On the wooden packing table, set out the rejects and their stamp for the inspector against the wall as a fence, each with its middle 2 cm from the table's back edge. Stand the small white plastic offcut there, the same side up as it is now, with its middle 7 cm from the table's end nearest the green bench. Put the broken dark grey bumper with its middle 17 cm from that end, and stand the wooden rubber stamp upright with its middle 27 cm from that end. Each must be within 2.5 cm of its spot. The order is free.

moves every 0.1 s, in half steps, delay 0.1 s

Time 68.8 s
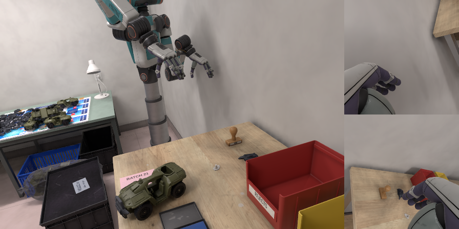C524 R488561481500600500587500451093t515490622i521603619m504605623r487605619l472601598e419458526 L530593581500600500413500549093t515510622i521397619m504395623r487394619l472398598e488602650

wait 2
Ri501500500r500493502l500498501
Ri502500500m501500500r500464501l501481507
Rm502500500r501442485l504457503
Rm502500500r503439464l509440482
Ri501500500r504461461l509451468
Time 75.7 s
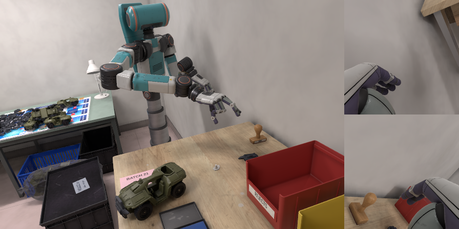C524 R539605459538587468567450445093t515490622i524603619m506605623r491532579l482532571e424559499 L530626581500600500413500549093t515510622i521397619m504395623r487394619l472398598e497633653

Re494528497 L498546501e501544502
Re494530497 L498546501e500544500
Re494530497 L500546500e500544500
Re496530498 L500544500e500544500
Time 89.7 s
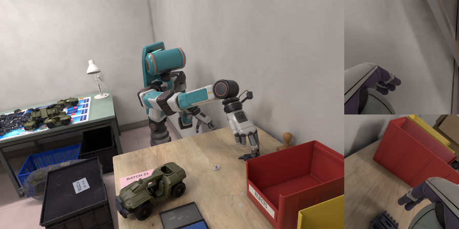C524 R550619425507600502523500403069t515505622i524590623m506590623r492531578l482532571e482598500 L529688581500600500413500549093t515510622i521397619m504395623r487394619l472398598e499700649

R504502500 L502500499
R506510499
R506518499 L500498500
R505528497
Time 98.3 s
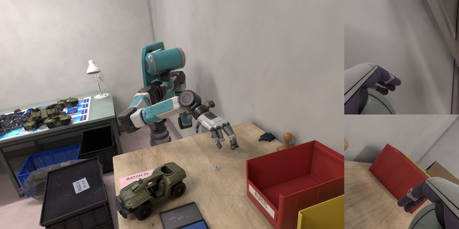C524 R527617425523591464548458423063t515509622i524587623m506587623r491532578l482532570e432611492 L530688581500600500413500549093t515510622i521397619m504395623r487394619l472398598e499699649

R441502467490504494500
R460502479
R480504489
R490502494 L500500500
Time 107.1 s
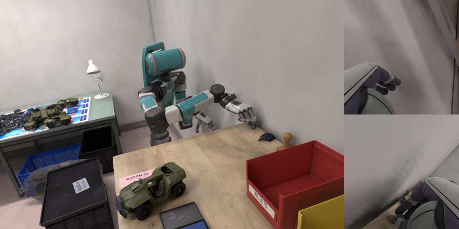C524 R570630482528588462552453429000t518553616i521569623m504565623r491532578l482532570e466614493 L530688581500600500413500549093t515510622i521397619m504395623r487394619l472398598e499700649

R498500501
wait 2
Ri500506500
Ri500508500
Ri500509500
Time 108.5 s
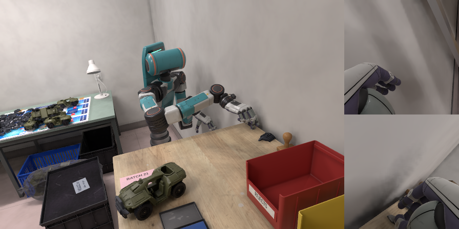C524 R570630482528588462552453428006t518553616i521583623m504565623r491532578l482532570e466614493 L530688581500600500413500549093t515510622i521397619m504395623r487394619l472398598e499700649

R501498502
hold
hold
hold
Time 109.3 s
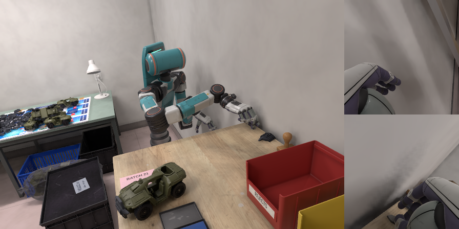C524 R570630482528588462552453428006t518553616i521583623m504565623r491532578l482532570e466614493 L530688581500600500413500549093t515510622i521397619m504395623r487394619l472398598e499700649

R499474503
R496458500
R490446499e496474500
R484450496
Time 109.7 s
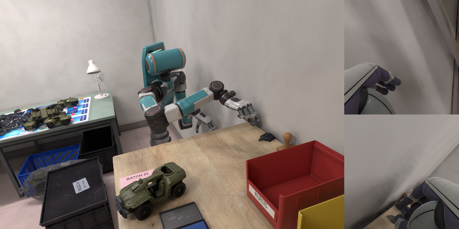C524 R570624482528588462552453429006t518553616i521583623m504565623r491532578l482532570e466612493 L530688581500600500413500549093t515510622i521397619m504395623r487394619l472398598e499700649

R481462495
R486480496
hold
hold
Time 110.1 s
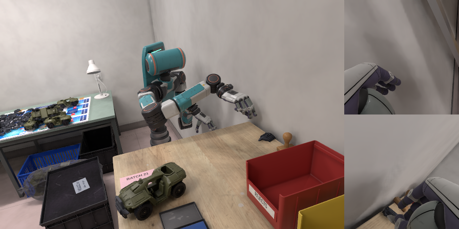C524 R566616481528588462552453429006t518553616i521583623m504565623r491532578l482532570e464608492 L530688581500600500413500549093t515510622i521397619m504395623r487394619l472398598e499700649

hold
hold
hold
R496498500 L498498501
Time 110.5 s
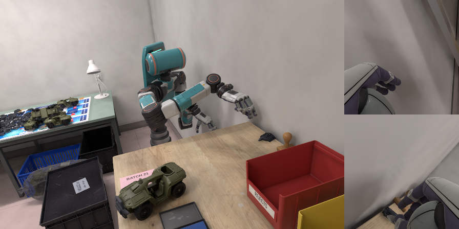C524 R567616481528588462552453428006t518553616i521583623m504565623r491532578l482532570e464608492 L530688581500600500413500549093t515510622i521397619m504395623r487394619l472398598e499700649

hold
hold
hold
R495492499t497472506i503487500m502505500
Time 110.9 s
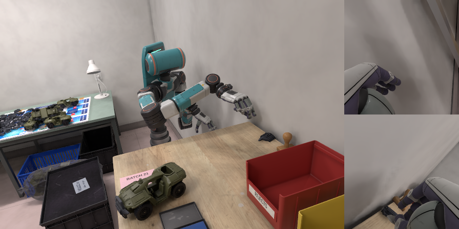C524 R566616481528588462551453428006t518553616i521583623m504565623r491532578l482532570e463609492 L529688581500600500413500549093t515510622i521397619m504395623r487394619l472398598e499700649

R484484496t497469506i503490500m502508500
R467470491t498470504i502496499m502511499
R454462488t499481501i500506500m501511500
R451458487t500486500i500510500m500511500
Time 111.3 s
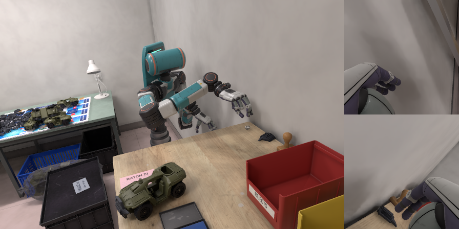C524 R562613480528588462552453429033t515525622i524574623m506573623r491532578l482532570e460608492 L530688581500600500413500549093t515510622i521397619m504395623r487394619l472398598e499700649

R454460488t500487500i500511500m500511500
R465470492
R478478494
R489490497m500502500
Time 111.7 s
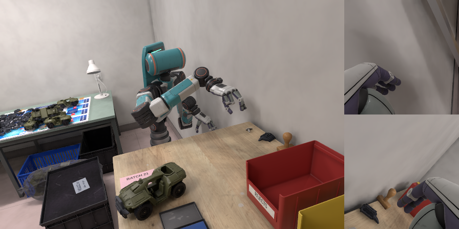C524 R553605477528588462551453429062t515509622i524586623m506586623r491532578l482532570e452606491 L530688581500600500413500549093t515510622i521397619m504395623r487394619l472398598e499700649

hold
hold
hold
hold
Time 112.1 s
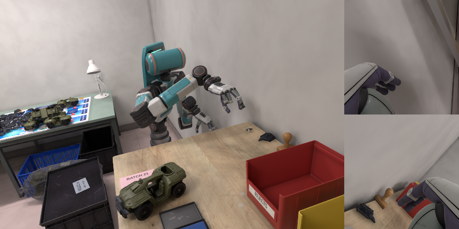C524 R552604477528588462552453429065t515508622i524587623m506588623r491532578l482532570e451606491 L530688581500600500413500549093t515510622i521397619m504395623r487394619l472398598e499700649

hold
R501498502 L500498500
hold
hold
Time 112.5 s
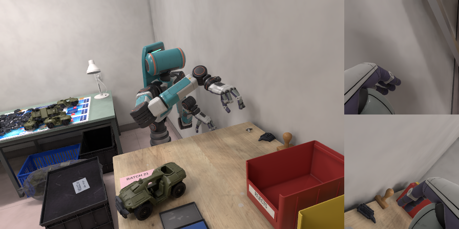C524 R552604477528588462552453429065t515507622i524587623m506588623r491532578l482532570e452606491 L530688581500600500413500549093t515510622i521397619m504395623r487394619l472398598e499700649

R497498499
hold
Rm498494500
Rm498493500
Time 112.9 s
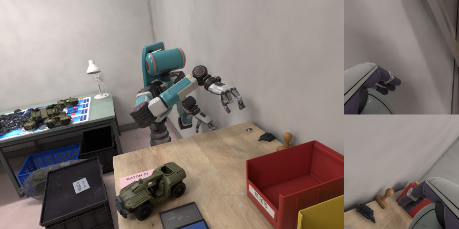C524 R552604477528588462551453428065t515507622i524587623m506588623r491532578l482532570e452606491 L530688581500600500413500549093t515510622i521397619m504395623r487394619l472398598e499700649

hold
hold
hold
hold
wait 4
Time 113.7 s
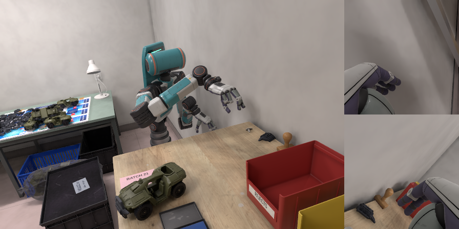C524 R552604476528588462551453428061t515507622i524587623m504581623r491532578l482532570e452606491 L530688581500600500413500549093t515510622i521397619m504395623r487394619l472398598e499700649

R506506503504500502500
R513516502507502505500e513492502
R516522500514504508500e520492502
R520524495520504514500 L500500500
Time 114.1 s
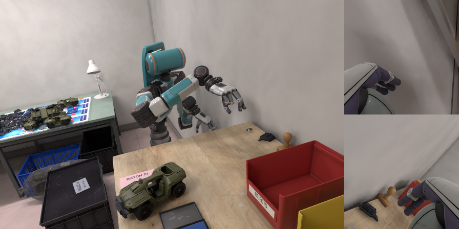C524 R553606477526590464552456427061t515507622i524587623m504581623r491532578l482532570e453605491 L530688581500600500413500549093t515510622i521397619m504395623r487394619l472398598e499699649

R526534494526506517500
R530534496529508518500
R530536496529508518500
R526540494527506519500
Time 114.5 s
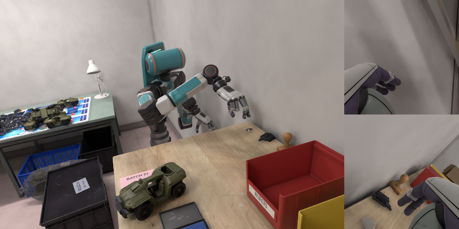C524 R558613476513597481552477418061t515507622i524587623m504581623r491532578l482532570e463604493 L530688581500600500413500549093t515510622i521397619m504395623r487394619l472398598e499700649

R519544496522506515500
R511546498515504510500
R504540500
R500530504
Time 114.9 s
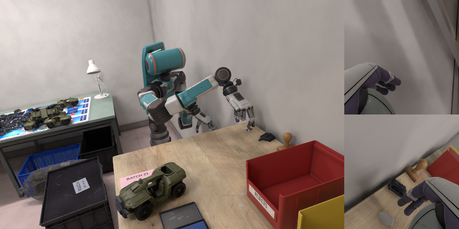C524 R562623476501600498550497414061t515507622i524587623m504581623r491532578l482532570e471605495 L530688581500600500413500549093t515510622i521397619m504395623r487394619l472398598e499700649

R499518510500500500500
R498508513
R496502514
R496498514
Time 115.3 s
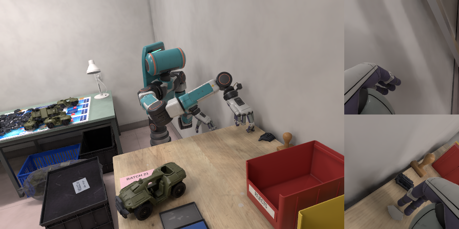C524 R562628478501600498550498414061t515507622i524587623m504581623r491532578l482532570e471607494 L530688581500600500413500549093t515510622i521397619m504395623r487394619l472398598e499700649

R496494514
R497494515
R497494515
R498494513
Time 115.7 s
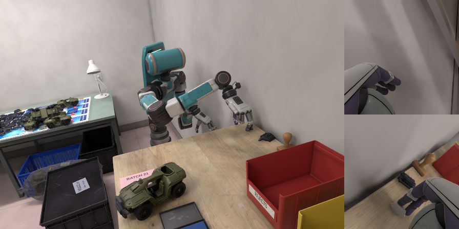C524 R562627481501600498550498413061t515507622i524587623m504581623r491532578l482532570e471607494 L530688581500600500413500549093t515510622i521397619m504395623r487394619l472398598e499700649

R498494513e496492500
R497494515
R496494514
R496496514
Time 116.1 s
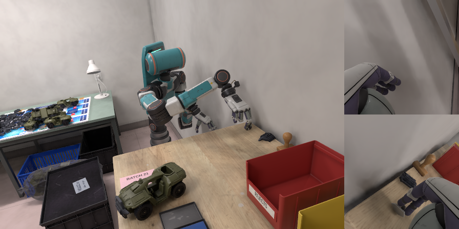C524 R561626484501600498550498413061t515507622i524587623m504581623r491532578l482532570e470606494 L530688581500600500413500549093t515510622i521397619m504395623r487394619l472398598e499699649

R497494515
R497494515 L500498500
R497494511
R497490506
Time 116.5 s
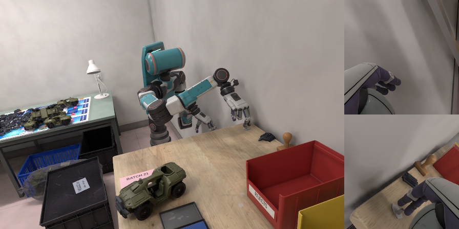C524 R561626487501600498550498414061t515507622i524587623m504581623r491532578l482532570e471606495 L530688581500600500413500549093t515510622i521397619m504395623r487394619l472398598e499699649

R498486504
R499482503 L500500500
R500478500495500496500
R501476497489498493500
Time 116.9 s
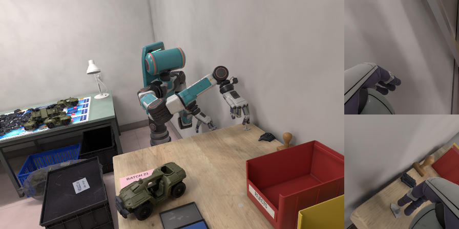C524 R560622488501600498550498413061t515507622i524587623m504581623r491532578l482532570e471604495 L530688581500600500413500549093t515510622i521397619m504395623r487394619l472398598e499699649

R502480496481494488500
R501486495474492483500
R499490494470492480500
R500490493470492480500
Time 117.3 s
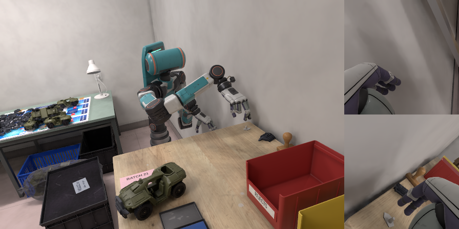C524 R561619486510598485552482417061t515507622i524587623m504581623r491532578l482532570e468605494 L530688581500600500413500549093t515510622i521397619m504395623r487394619l472398598e499699649

R500492493474494483500
R500496493478494485500
R500496493482496489500e482500497
R500496493489498493500
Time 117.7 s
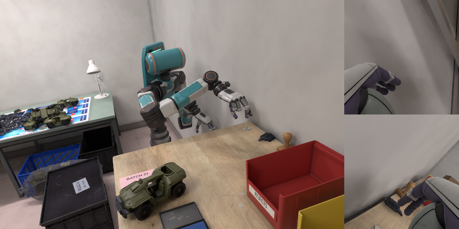C524 R562617484524591466553459426061t515507622i524587623m504581623r491532578l482532570e462608492 L530688581500600500413500549093t515510622i521397619m504395623r487394619l472398598e499699649

R501496497495498496500
hold
hold
hold
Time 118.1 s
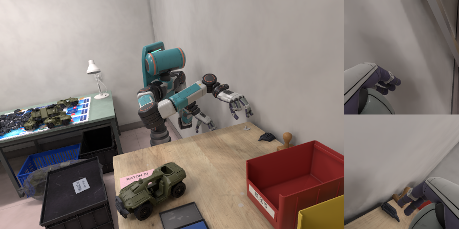C524 R562616483528588462552453429061t515507622i524587623m504581623r491532578l482532570e460608492 L530688581500600500413500549093t515510622i521397619m504395623r487394619l472398598e499700649

hold
hold
R497498499
hold
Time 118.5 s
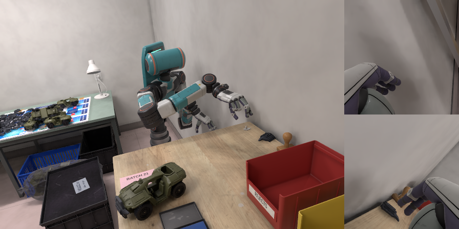C524 R562616483528588462552453428061t515507622i524587623m504581623r491532578l482532570e460608492 L529688581500600500413500549093t515510622i521397619m504395623r487394619l472398598e499699649

hold
R503498501
hold
Rt500514500i497495500m500497500
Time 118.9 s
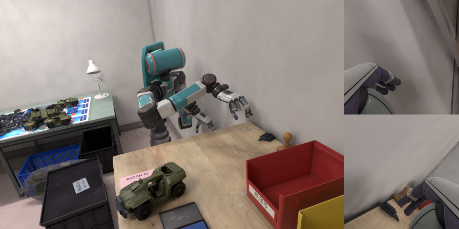C524 R562616482528588462552453429061t515507622i524587623m504581623r491532578l482532570e460608492 L530688581500600500413500549093t515510622i521397619m504395623r487394619l472398598e499699649

Rt500528499
R496500500t500528498i498495500
Rt502527495i500496500
Rt503524493
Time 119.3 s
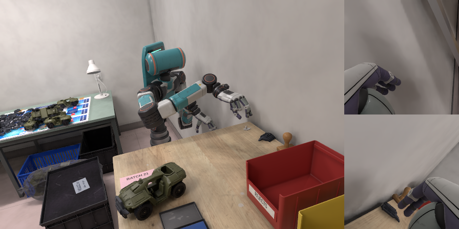C524 R562617483528588462552453429035t515530622i521582623m504578623r491532578l482532570e460608492 L530688581500600500413500549093t515510622i521397619m504395623r487394619l472398598e499699649

R500498500t503517495
Rt501509498
hold
hold
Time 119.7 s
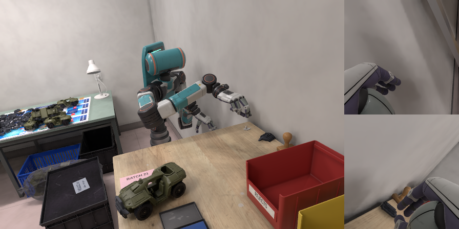C524 R562617482528588462552453429011t518552616i521580623m504578623r491532578l482532570e460608492 L530688581500600500413500549093t515510622i521397619m504395623r487394619l472398598e499700649

hold
hold
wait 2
R501498502
hold
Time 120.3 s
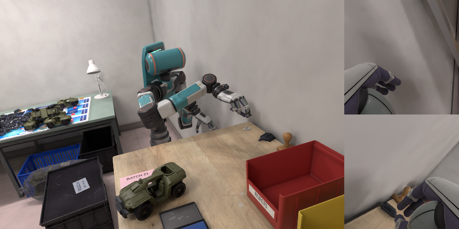C524 R562617482528588462552453429011t518553616i521580623m504578623r491532578l482532570e460608492 L530688581500600500413500549093t515510622i521397619m504395623r487394619l472398598e499700649

R499498503
hold
hold
R499512498
